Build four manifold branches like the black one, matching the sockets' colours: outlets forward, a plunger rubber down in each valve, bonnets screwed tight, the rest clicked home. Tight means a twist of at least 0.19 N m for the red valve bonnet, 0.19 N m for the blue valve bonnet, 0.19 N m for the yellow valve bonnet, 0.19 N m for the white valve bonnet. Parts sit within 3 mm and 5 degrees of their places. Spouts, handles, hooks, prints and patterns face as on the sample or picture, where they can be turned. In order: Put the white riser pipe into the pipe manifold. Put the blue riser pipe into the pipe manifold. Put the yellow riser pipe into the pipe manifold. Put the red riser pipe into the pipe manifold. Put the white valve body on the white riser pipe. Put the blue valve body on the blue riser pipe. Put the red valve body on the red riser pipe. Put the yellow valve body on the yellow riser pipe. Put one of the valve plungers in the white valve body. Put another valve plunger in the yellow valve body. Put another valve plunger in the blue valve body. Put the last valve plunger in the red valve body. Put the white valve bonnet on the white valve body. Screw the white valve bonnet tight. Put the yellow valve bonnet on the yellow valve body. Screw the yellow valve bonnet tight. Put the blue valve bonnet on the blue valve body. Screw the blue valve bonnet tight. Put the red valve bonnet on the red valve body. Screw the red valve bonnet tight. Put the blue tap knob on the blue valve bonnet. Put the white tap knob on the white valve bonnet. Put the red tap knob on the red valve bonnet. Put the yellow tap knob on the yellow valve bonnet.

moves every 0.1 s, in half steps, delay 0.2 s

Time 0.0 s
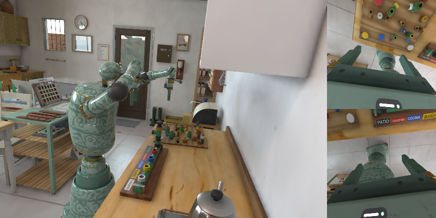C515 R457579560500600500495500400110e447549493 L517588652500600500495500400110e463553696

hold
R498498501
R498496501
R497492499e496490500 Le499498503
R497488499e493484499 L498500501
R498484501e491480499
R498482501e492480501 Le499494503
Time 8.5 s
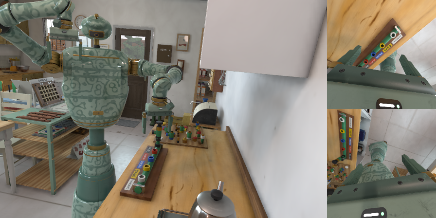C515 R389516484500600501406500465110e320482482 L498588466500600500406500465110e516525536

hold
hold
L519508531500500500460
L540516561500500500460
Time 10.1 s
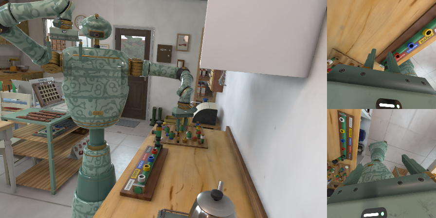C515 R389516484500600501406500465110e320482482 L535604520500600500406500465032e534530590

L559524586
L559526586
L559526586
L559524586
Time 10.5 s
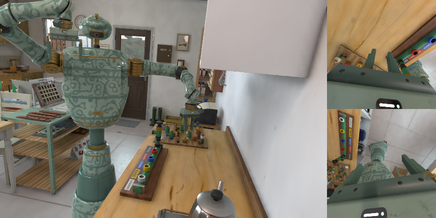C515 R389516485500600501406500465110e320482482 L548610540500600500406500465032e531528605

L560524588
L559524586
L557526587
L559524586
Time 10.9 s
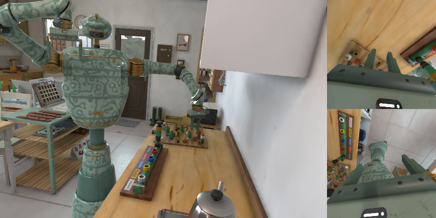C515 R389516485500600501406500465110e320482482 L561615559500600500406500465032e529526614

Re500500500 L559524586e493504516
L558526584
L558526584
L556528583500500500500
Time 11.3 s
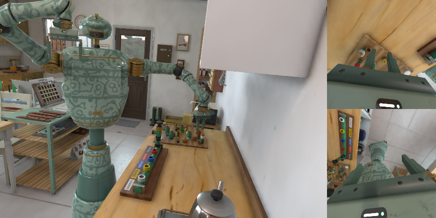C515 R389516485500600501406500465110e320482482 L574621578500600500406500465032e527526617

L543532562
L528532541
L513520521
hold
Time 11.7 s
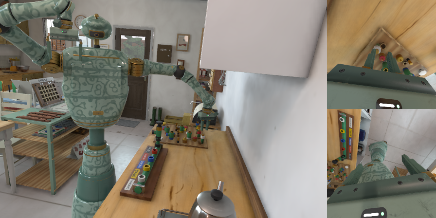C515 R389516485500600501406500465110e320482482 L583628593499600500406499465032e529529612

L500500500
hold
hold
L499514507
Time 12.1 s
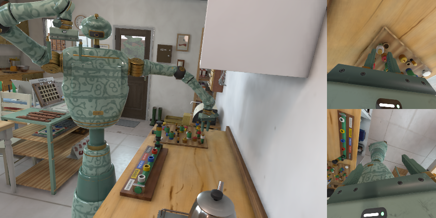C515 R389516485500600501406500465110e320482482 L584629593500600500406500465032e529529611

L495530515
L496538517
L497538514
L499530509
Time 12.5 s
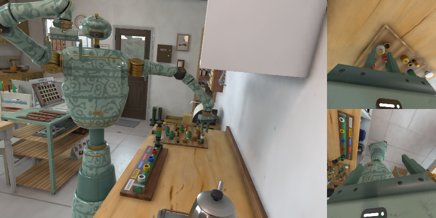C515 R389516485500600501406500465110e320482482 L583634596500600500406500465032e530532608

L500520504
L498510501
L498504501501500497468
hold
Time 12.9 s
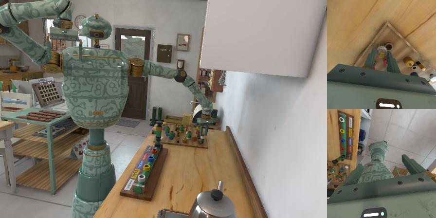C515 R389516484500600501406500465110e320482482 L583639597500600500406500465032e531535604

L500502500500500500500
hold
hold
hold
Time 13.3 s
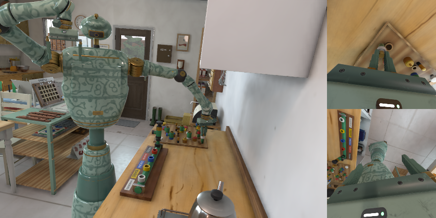C515 R389516485500600501406500465110e320482482 L583639597500600500406500465016e531535605

L500478500
L496458495
L477462471500498500500
L457478442501496502500
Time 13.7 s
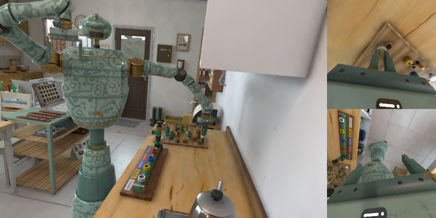C515 R389516484500600501406500465110e320482482 L583635596501600500406501465016e530531609

L445484423500496500500
L438486413500496500500
L437486409
L437488411501496502500
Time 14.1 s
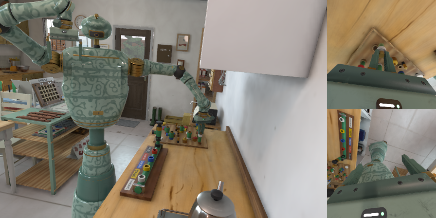C515 R389516484500600501406500465110e320482482 L572631581501600501407501462016e529528613

L436488412498494501500
L435488410498494501500
L436486412501496502500
L436486412501496502500
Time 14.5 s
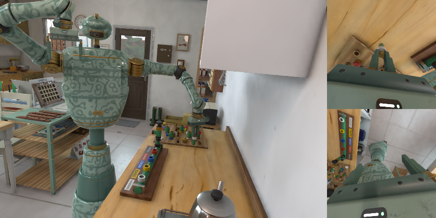C515 R389516485500600501406500465110e320482482 L558629561501600500409501459016e530528610

L437488409500496500500
L437488411500496500500
L436486412500496500500
L436486412498494501500
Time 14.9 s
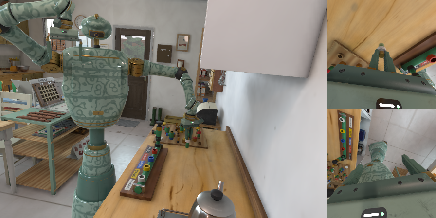C515 R389516485500600501406500465110e320482482 L544626541501600501410501457016e532532600

L436488412
L437488409500496500500
L437486411500496500500
L436486412498496501500
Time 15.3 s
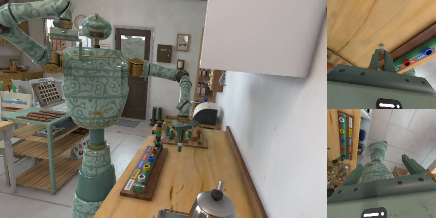C515 R389516485500600500406500465110e320482482 L530623521501600501412501453016e533536585

L436486412498496501500
L437486411500496500500e481504411
L435486410500496500500e473500403
L435486410500496500500e467504410
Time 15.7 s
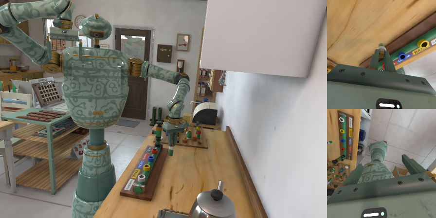C515 R389516485500600500406500465110e320482482 L516621501500600501413501451016e530538566

L437486411498496501500e461508415
L438486413498496501500e453504413
L436486412500496500500
L436488412500496500500
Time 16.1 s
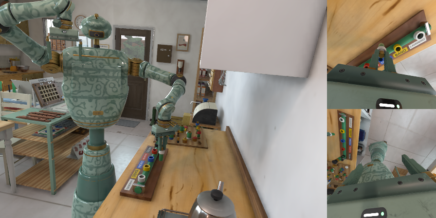C515 R389516484500600500406500465110e320482481 L502618480500600501415500448016e521539546

L435488410497496499500
L439490415497496499500
L451502434498496501500
L467514455
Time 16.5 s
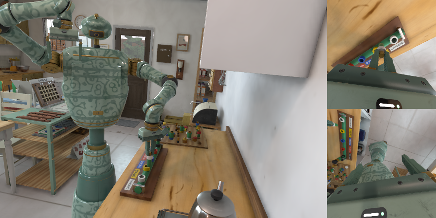C515 R389516484500600501406500465110e320482481 L488616461500600501416501445016e506540527

L486514477
L497504493
hold
hold
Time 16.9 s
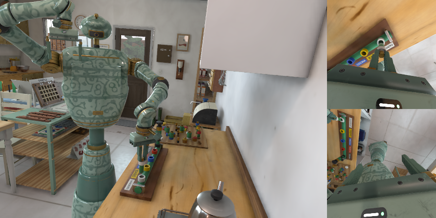C515 R389516484500600501406500465110e320482481 L484618454500600501417500444016e498542522

L503512501
L503524501
L501524502499498498500
L503520503
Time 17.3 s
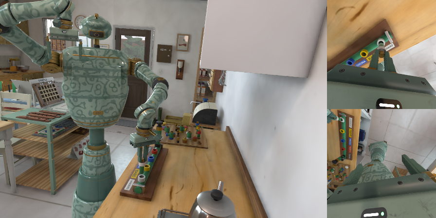C515 R389516484500600501406500465110e320482481 L484621454500600501417500444016e497544522

L503516503
L501512502
L500506500
L500502500
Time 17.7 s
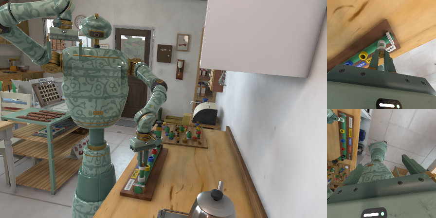C515 R389516484500600501406500465110e320482481 L484625454501600500417501444016e496546522

hold
hold
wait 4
L499508503
L499518503
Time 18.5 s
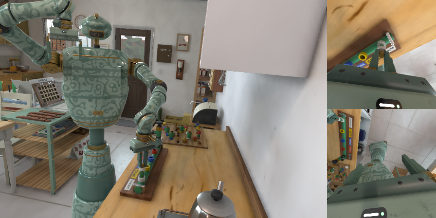C515 R389516484500600501406500465110e320482481 L484625454501600500417501444016e495546522

L500524500
L500524500
L499524503
L501532502
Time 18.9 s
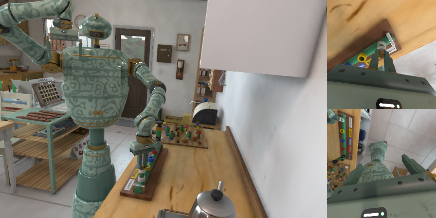C515 R389516485500600501406500465110e320482481 L484629454501600500417501444016e493549521

L501534502
hold
hold
L501514502
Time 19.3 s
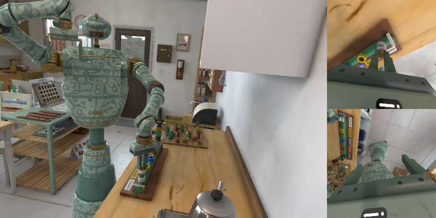C515 R389516486500600500406500465110e320482481 L484629454501600500417501444016e493549521

L499498503
L498494501
hold
hold
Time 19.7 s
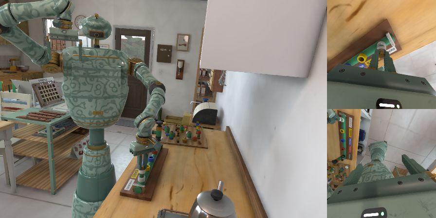C515 R389516484500600501406500465110e320482481 L484629454501600500417501444016e495549522

hold
L498494501500500500517
hold
hold
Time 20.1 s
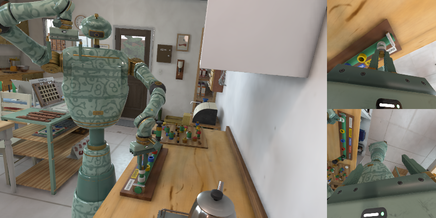C515 R389516484500600501406500465110e320482481 L484629454501600500417501444016e494549522

L501500502
L501496502
L501476502
L503458507
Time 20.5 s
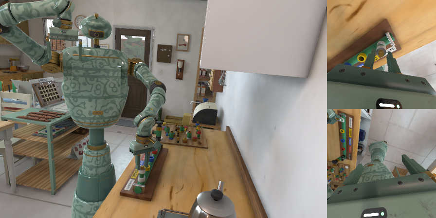C515 R389516484500600501406500465110e320482481 L484628454501600500417501444033e495548522

L516472534e549474523
L535494564
L546504585
L552506595503500501500
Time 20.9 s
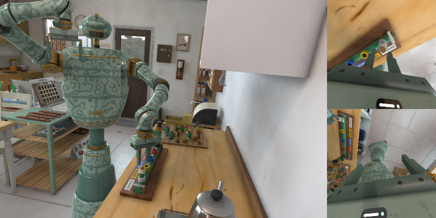C515 R389516484500600501406500465110e320482481 L487622459501600500417501444033e505543528

L554506599
L551506598
L551506598
L552508600
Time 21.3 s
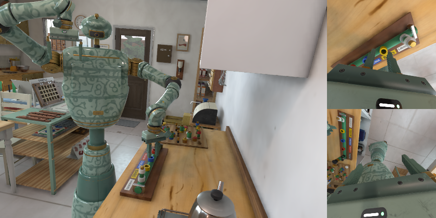C515 R389516484500600501406500465110e320482481 L498623480501600500417501444033e521541546

L554508599
L553508597
L550506596
L550506596
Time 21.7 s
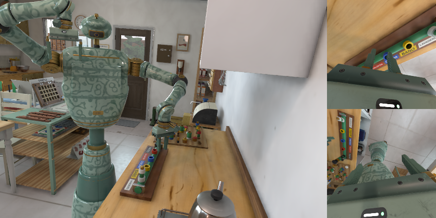C515 R389516485500600501406500465110e320482481 L509625501501600500417501444033e530539566

L550506596
L551506598
L550506596
L550506596
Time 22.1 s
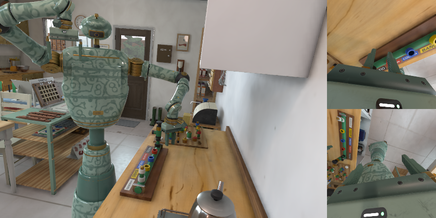C515 R389516484500600501406500465110e320482481 L520626523500600501417501444033e533536587

L552506595
L552506595
L552506595
L550506596
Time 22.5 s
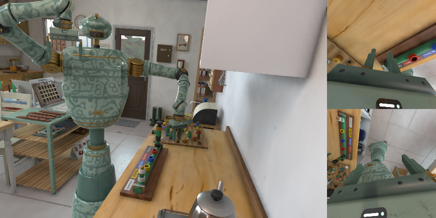C515 R389516485500600501406500465110e320482481 L532627544500600501417501444033e531530605

L550506596
Re498500501 L552506595e479480554
L552506595
L550506596
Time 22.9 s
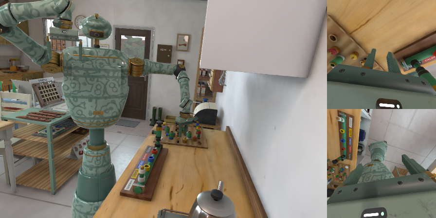C515 R389516485500600501406500465110e320482482 L543629565500600501417501444033e527525618

L551506598500500500500
L550504594
L550504594
L552506595e489504520
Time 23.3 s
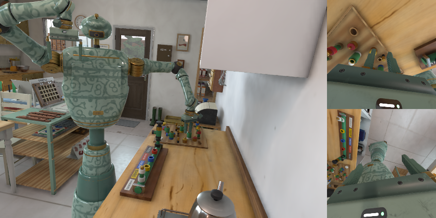C515 R389516485500600501406500465110e320482482 L554630587500600501417500444033e523521625

L552506595
L552506595
L552506595
L551506592
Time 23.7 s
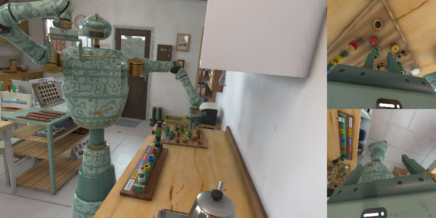C515 R389516485500600501406500465110e320482482 L566631608500600501417500443033e521523628

L542504576
L530502557
L517502530
L506500510
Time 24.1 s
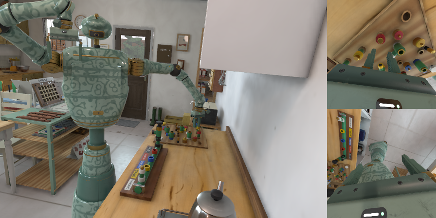C515 R389516485500600501406500465110e320482482 L575633627500600501417500444033e522529626

hold
hold
hold
hold
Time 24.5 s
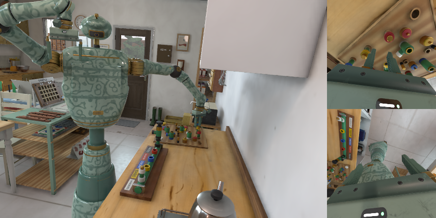C515 R389516485500600501406500465110e320482482 L577633629500600501417501444033e523530626

L497500499
hold
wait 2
L500500500 B498501500
B494504500
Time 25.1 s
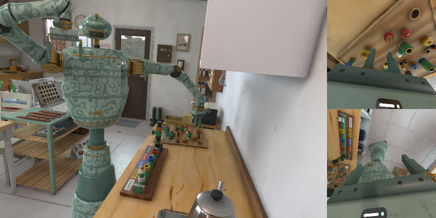C515 R389516485500600501406500465110e320482482 L577633629500600501417501444033e523530626

B488507500
B481511500
B476514499
B472517499
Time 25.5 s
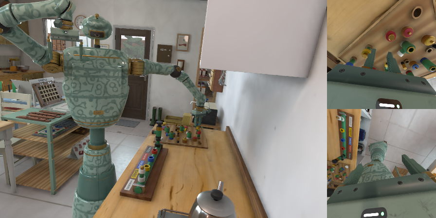C515 R390516488500600501406500465110e321482487 L578633633500600501417501444033e524530631

B469519499
B467520499
B466520500
B467519500
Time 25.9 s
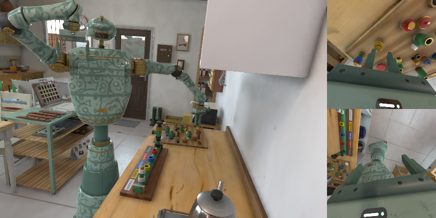C515 R393516504500600501406500465110e324482503 L581633647500600501417501444033e527530646

B470518499
B473516499
B478513500
B483510500
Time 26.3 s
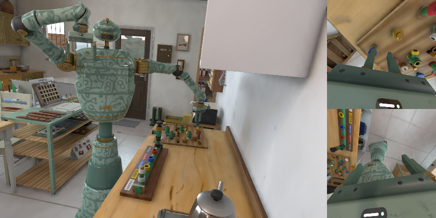C515 R395516520500600500406500466110e326482519 L584633664500600501417501444033e530530662

B489507500
hold
hold
hold
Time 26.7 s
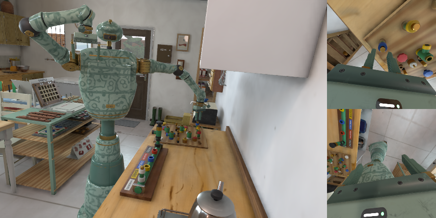C515 R397516528500600500406500466110e328482525 L585633671500600501417501444033e531530668

hold
hold
hold
hold
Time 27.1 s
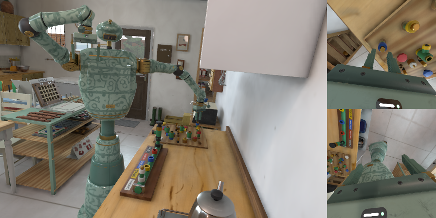C515 R397516527500600501406500466110e328482524 L585633670500600501417501444033e531530667

hold
L501510491e520492464
L498516490500502500500e528492452
L498512496
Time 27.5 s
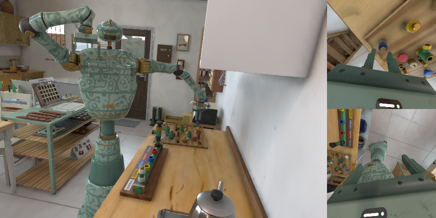C515 R397516527500600501406500465110e328482524 L585633670500600501417501444033e533529664

L500504500
hold
hold
hold
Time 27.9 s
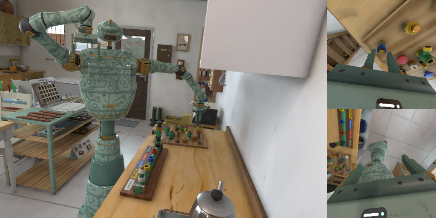C515 R397516527500600501406500465110e328482524 L585636669500600501417501445033e534529661

R500502500 L500498500
R500506500e500506500 Le496500510
R500514500e500514500 L498498501e492504518
R498520501e500520500 Le491506519
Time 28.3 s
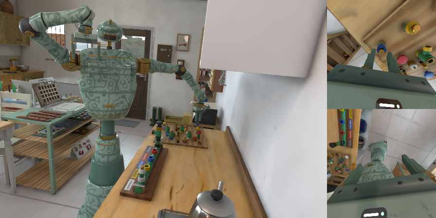C515 R397517527500600501406500465110e328483524 L585635669500600501417501445033e534529662

R498526501e500526500 Le489508520
R500530500e499532498 L500498500e489510522
R499534498e501536497 Le487512521
R500536500e501538497 Le486512519
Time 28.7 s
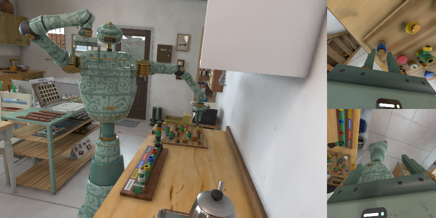C515 R397522527500600501406500466110e328488524 L585635669500600501417501445033e532531666

R500540500e500540496 Le487514516
R500540500e500540496 Le487514516
R498538501e500540496 Le488514513
R498534501e500538496 Le489514509
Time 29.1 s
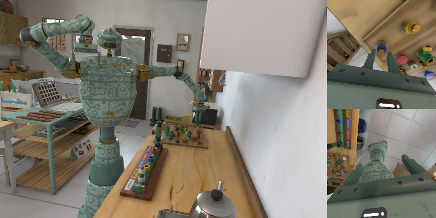C515 R397531527500600501406500466110e328497523 L585635669500600501417501445033e529534670

R500530500e500534496 Le490514508
R500526500e501528497 Le492512506
R498522501e499522498 Le493510505
R498516501e499516498 L500502500
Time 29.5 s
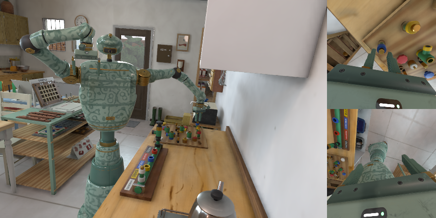C515 R397538527500600500406500466110e328505522 L585635669500600501417501445033e527537672

R498510501e499510498
R501504502
hold
R500500500
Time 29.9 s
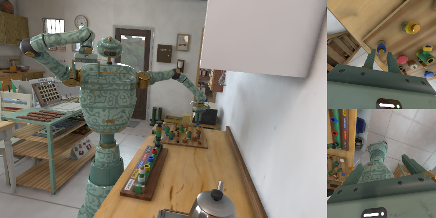C515 R397541527500600500406500466110e328507522 L585635669500600501417501445033e526538672

hold
hold
hold
Le491514515
Le483528527
